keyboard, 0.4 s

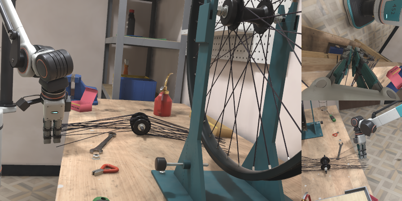R -273 281 938, -13 88 46, -35 -47 81, 9. Camera 275, 1 15 99, 100 -10 0

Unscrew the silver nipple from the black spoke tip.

> s1 k3 e1 l1 x9
